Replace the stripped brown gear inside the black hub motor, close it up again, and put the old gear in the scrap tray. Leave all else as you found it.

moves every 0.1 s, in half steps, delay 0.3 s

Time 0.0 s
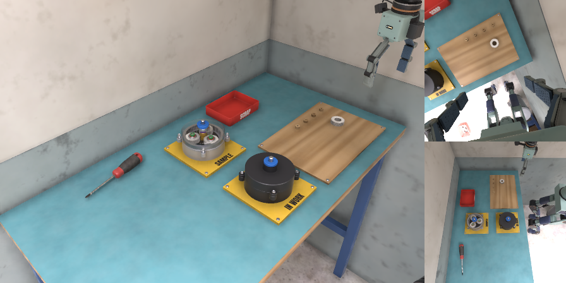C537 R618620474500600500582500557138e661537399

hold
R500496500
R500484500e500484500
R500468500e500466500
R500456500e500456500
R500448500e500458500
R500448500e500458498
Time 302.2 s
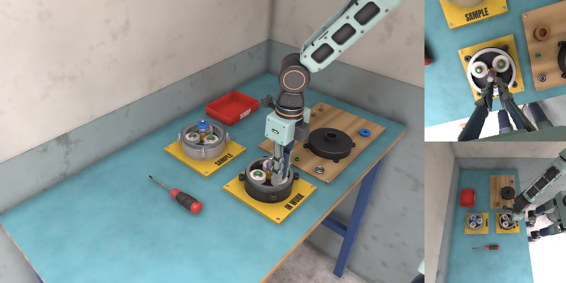C537 R543660424500600500569500572014e602526408

R500444502500500500512
R508438516
R520444536
R533468558
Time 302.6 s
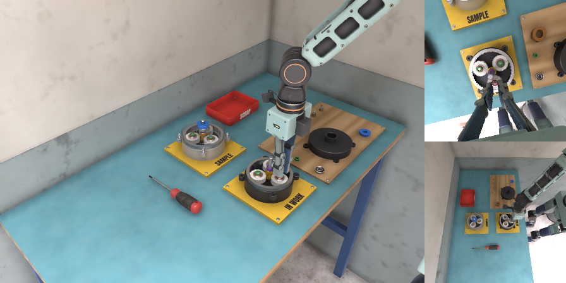C537 R544653424500600500569500572015e605523405

R543492576
R549516586e524514540
R549530586
R545546580
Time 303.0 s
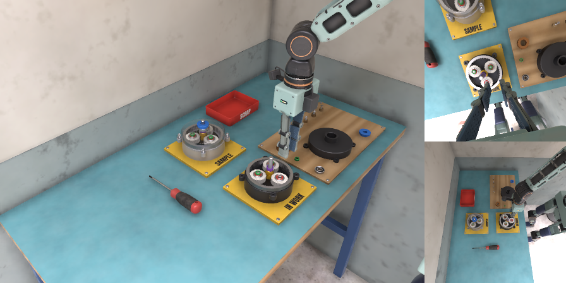C537 R550645436500600500569500572026e612520406

R539558568
R528570550
R518576534
R508562516
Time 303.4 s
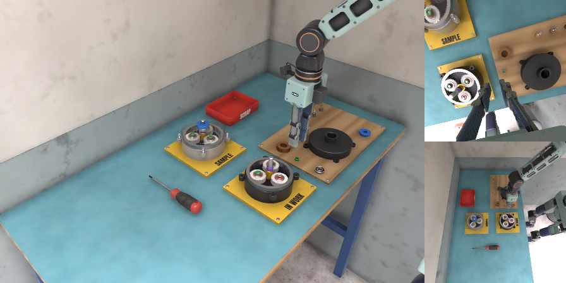C537 R560655453500600499569501572026e615526417

R502540506
R502518502
hold
R500500500
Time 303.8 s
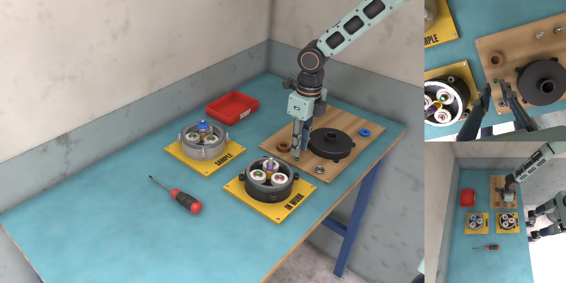C537 R562668457500600499569501572026e612533424

hold
hold
hold
hold
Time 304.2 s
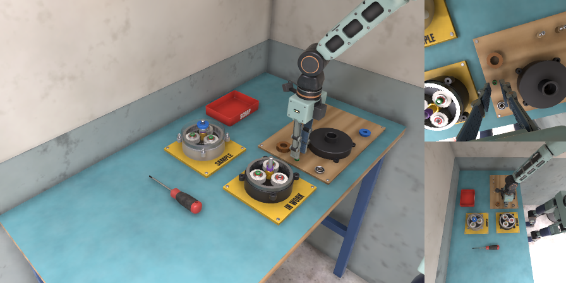C537 R563668458500600500569500572026e612533424

R500506500
R498512500
R498520500
R498522500
R498518500
R498510500
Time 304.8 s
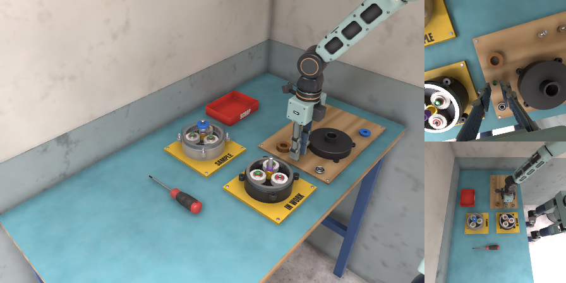C537 R562671458500600500569500572026e611535425

R500506500
hold
hold
R502500500500500500474
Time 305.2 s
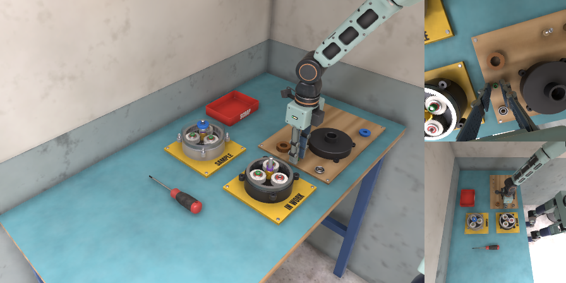C537 R562673458500600500569500572026e610536426

hold
R500500500
hold
hold
hold
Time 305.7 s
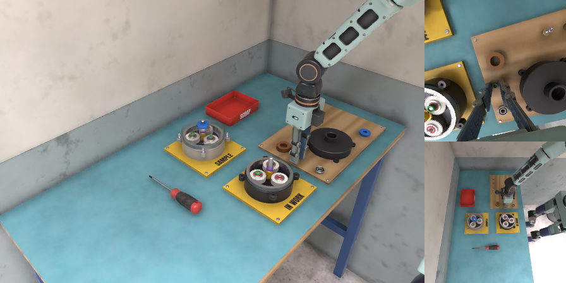C537 R562673458500600500569500572014e610536426

hold
hold
R500494500
R500484498
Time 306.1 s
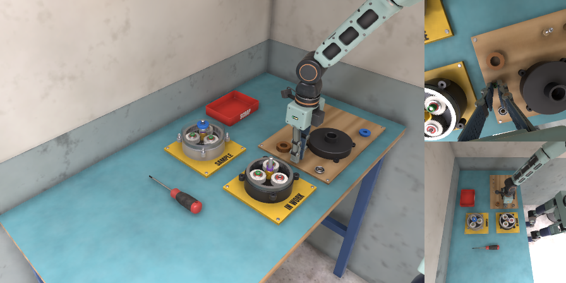C537 R562673458500600500569500572013e610536426

R498464494
R494444488
R486428476e520462466
R478420460
R469426444
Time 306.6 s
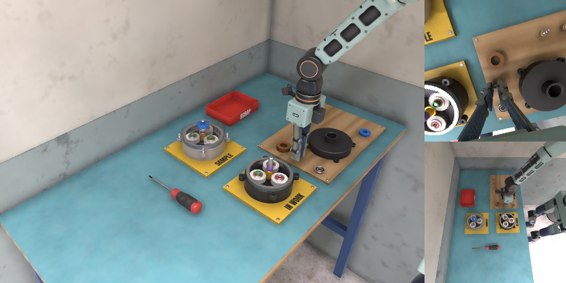C537 R562668457500600500569500572013e612532422

R463434434
R457448424
R455464420
R453484420
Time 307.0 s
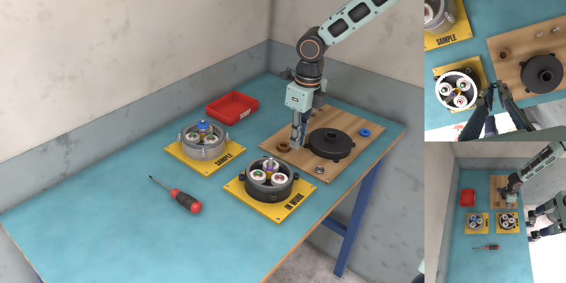C537 R556652447500600500570500572013e614523411

R457506424
R467532444
R480552466
R492550486
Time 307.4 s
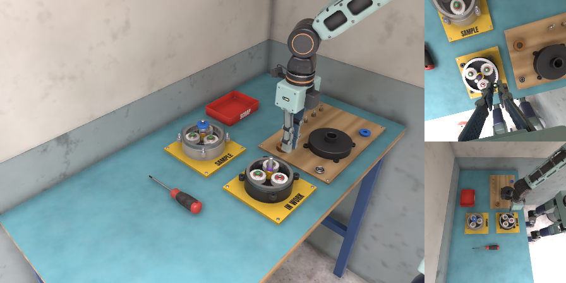C537 R547645430500600500569500572013e609520404

R498536496
R502518500
hold
R500500500
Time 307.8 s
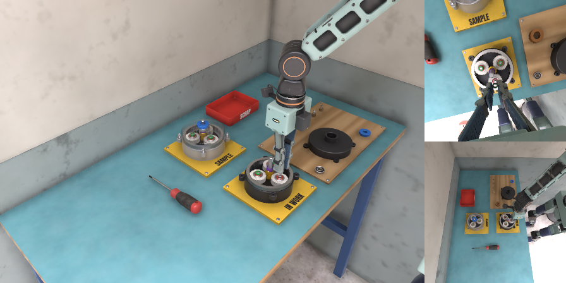C537 R543655424500600500570500572013e604524406

hold
hold
hold
hold
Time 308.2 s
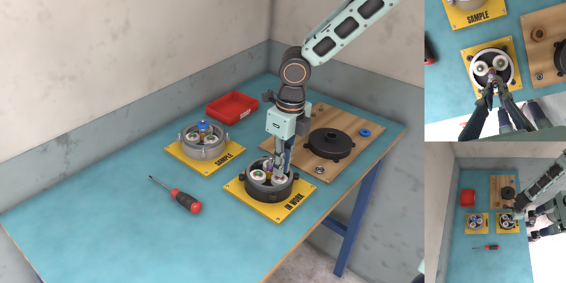C537 R543656424500600500569500572013e603524406

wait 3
R500502500
R500506500
R500510500
R500512500e498508510
R500512500
R500508502
R500506500
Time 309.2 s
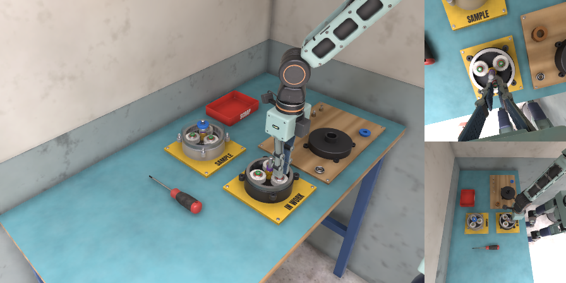C537 R543658424500600500569500572013e603525407

hold
hold
hold
R500500500500500500510
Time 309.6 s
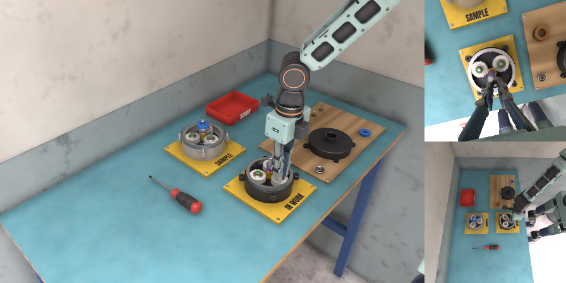C537 R543660424500600500569500572013e602526408

R500500500500500500509
hold
hold
hold
hold
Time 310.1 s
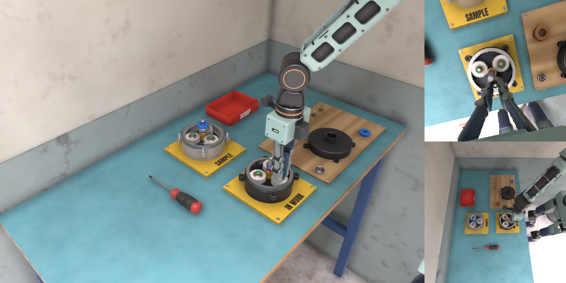C537 R543660424500600500569500572022e602526408

R500494500
R498490500
R498488500
R500490500
R500494500
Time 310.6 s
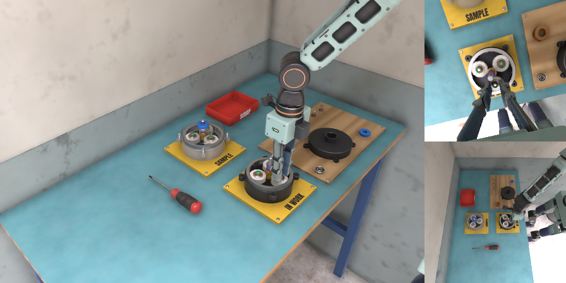C537 R543658424500600500569500572022e603525408

R500498500
hold
R500500502500500500478
hold
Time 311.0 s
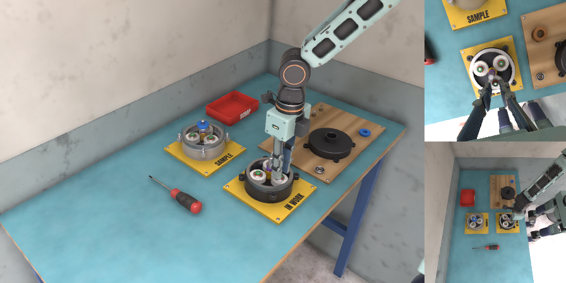C537 R543657424500600500569500572022e603525407

hold
hold
hold
hold
R500502500
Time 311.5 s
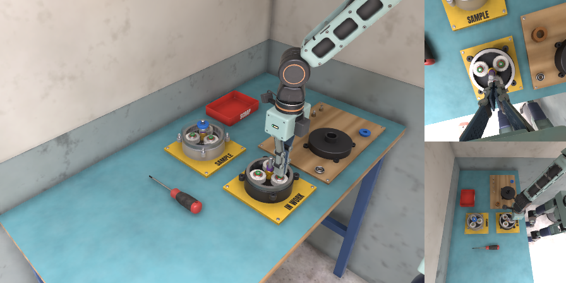C537 R543657424500600500569500572000e603525407

R500504500
R500510500
R500518498
R500520498
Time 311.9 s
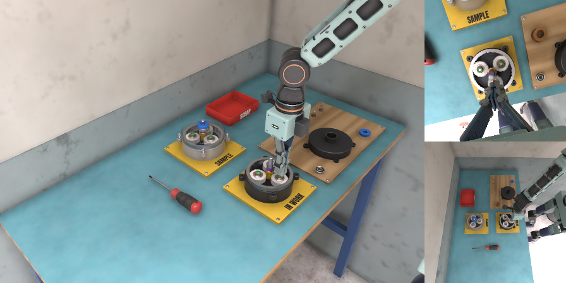C537 R543657424500600500569500572000e603525407

R500526500
R500530500
R500530498
R500528498
